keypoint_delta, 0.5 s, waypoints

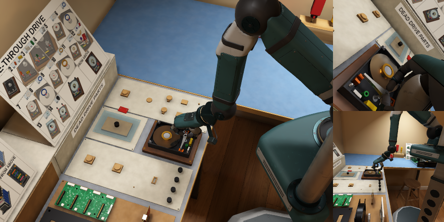R 64 1097 756, 4 99 10, -95 0 32, 3, tips 18 33 107, 18 58 108, 7 45 64. Base. Camera 1145, 0 79 62, 100 0 0

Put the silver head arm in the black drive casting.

R496513500504499502513501498t500504498i501494497m500500500 B500500500
